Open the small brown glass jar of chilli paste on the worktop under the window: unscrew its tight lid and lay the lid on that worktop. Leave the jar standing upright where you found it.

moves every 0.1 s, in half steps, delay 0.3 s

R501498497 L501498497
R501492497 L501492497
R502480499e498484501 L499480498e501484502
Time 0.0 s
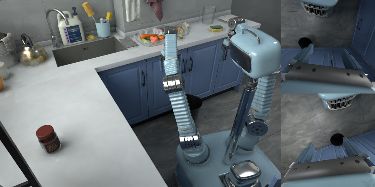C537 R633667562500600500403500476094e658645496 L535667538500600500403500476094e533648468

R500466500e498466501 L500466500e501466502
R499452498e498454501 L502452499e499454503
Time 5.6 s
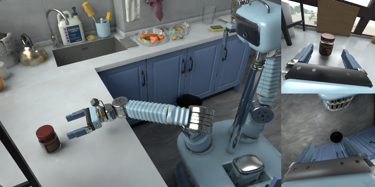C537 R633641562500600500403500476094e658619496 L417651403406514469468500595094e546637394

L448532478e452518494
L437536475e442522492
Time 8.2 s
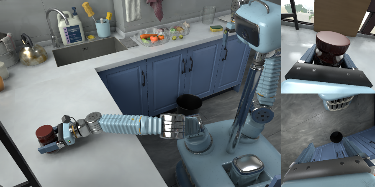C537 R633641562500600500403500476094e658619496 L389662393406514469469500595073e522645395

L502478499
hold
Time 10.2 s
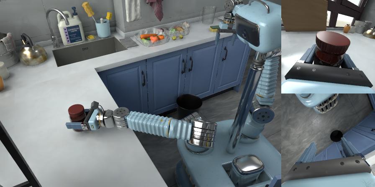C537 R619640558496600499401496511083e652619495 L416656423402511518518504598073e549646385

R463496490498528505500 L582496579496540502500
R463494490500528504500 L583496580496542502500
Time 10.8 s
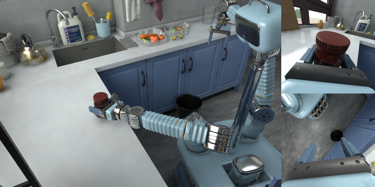C537 R607639555492600500408493538083e646619494 L440656447417509555556508582073e562649382

R462496488500526504500 L586496577497542504500
R463496490500526504500 L586494577497542504500
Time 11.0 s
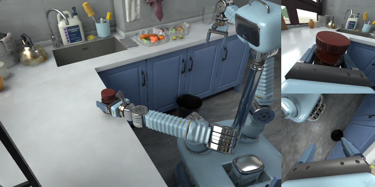C537 R603639554492600500412492547083e644619493 L448656454426509566567509574073e564649382

R463496490499528503500e469506494 L589494577496542502500
R463494490497528504500 L588496576496542502500
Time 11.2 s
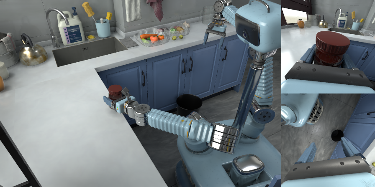C537 R599639553490600500417492556083e642619493 L456656462435509576576511564073e566649382

R462494488498528505500 L590496577496542502500
R463496490498526505500 L589494573497542504500
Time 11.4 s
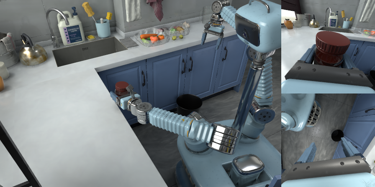C537 R595639551489599502423491563083e640619492 L465656470447509584584512552073e566650382

R462496488500528504500 L590494572497542504500
R462496488499528503500 L590496572499542503500
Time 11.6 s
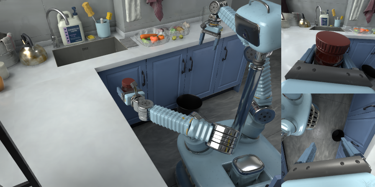C537 R591638550488599502430490570083e636620492 L473656478459511590591513540073e565649382

R462494488499528503500 L590496572499542503500
R463494490499528503500 L590494572497542504500e437496504
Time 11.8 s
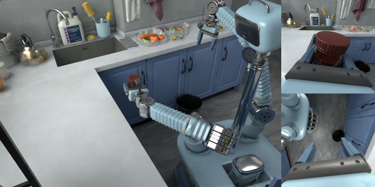C537 R587638549487599503437490577083e634620491 L481656485471511595595515527073e562649382

R463496490500528504500 L589494570496540502500
R463496490498526505500 L588494569496540502500
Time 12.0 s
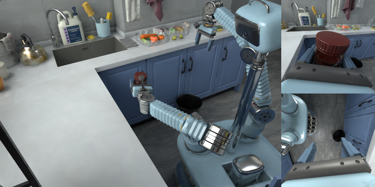C537 R583638548486599504444489582083e632621491 L490656492485512598598516513073e558649381

R463496490498526505500 L588496569497542504500
R462494488497528504500 L588496569499542503500
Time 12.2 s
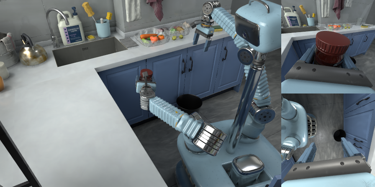C537 R579638547486599505453489588083e629622491 L498656500499513599599517499073e552649382

R462494488499528503500 L589496566499540503500
R462494488499528503500 L589494566496540502500
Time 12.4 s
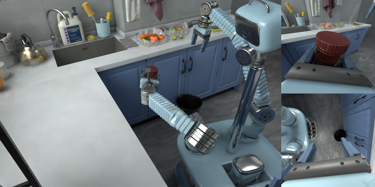C537 R575638546485599506461489592083e627622490 L507656507512514598597517486073e546648384

R465496489500526504500 L588494564496542502500
R465496489498528505500 L587496565496542502500
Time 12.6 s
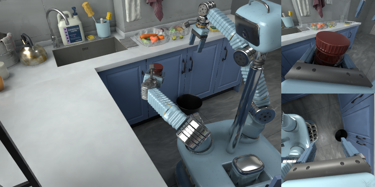C537 R571637545484599507470489595083e624623491 L515656514525515595594519472073e538646387

R465496489497528504500 L586496563499540503500
R465494489499526503500 L587494565499540503500
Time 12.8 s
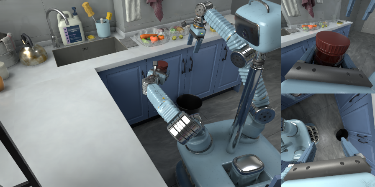C537 R567637544484598508480489597083e621625491 L524656520538517591589519459073e531643392

R468494490499522503500 L587494562499540503500
R475494491499520503500 L585494561497540504500
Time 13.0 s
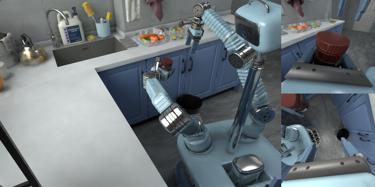C537 R564637543483598509489489599083e618626491 L532656527551518584582519446073e524639401

R483496493499516503500 L576496555496536502500
R490498494499510503500 L566496548498530501500
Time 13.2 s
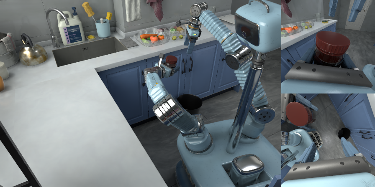C537 R560637542484598510499490599083e615628493 L541657534562519576574519436073e519635411

R495498496 L546494532500520500500
L530494523501514502500
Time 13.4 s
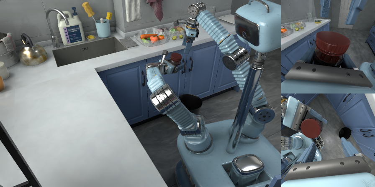C537 R557636542484598511506490599083e613630495 L549657540571521567564519426073e518630422

L514494509
hold
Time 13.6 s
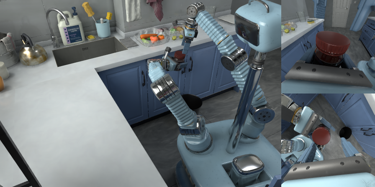C537 R555636541483598512510490599083e612631495 L556657545578522558555518419073e519626433

L502496499500500500500
L502496499
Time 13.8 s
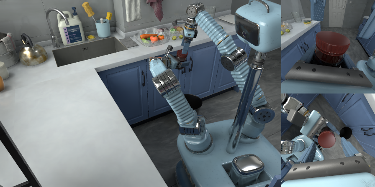C537 R555636541483598511511490599083e611631495 L559657548581522554551519416073e521624438

hold
hold
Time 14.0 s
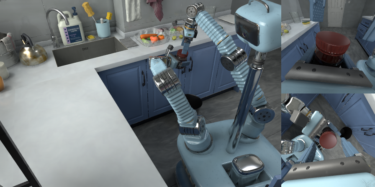C537 R555636541483598511511490599083e611631495 L559657548582522553550519416073e521624439

hold
R505494497 L503496496
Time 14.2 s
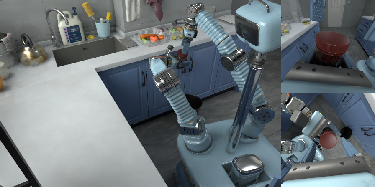C537 R555636541483598511511490599083e611631495 L559657548582522553550519415073e521624440

hold
hold
L501494497
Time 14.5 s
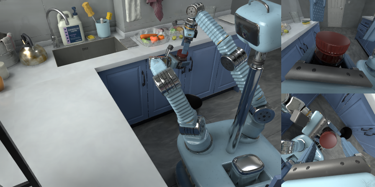C537 R555636541483598511511490599083e611631495 L559657548582522553550519415073e521624440

hold
hold
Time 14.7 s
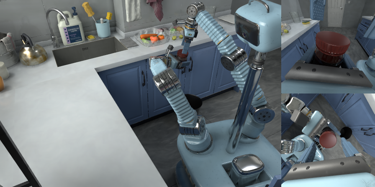C537 R555636541483598511511490599083e612631495 L559657548582522553550519415073e521624439

R501500497 L502496499
R501506497
R499514498
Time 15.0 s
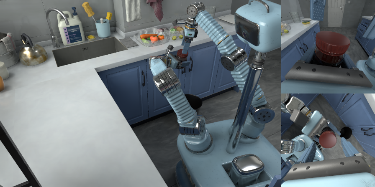C537 R555636541483598511511490599083e612631495 L559657548582522553550519415073e521624439

R498520501
R498522501
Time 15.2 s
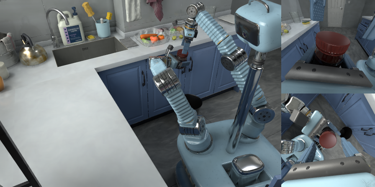C537 R555636541483598511511490599083e612631495 L559657548582522553550519415073e521624439

R498524501
R500518500
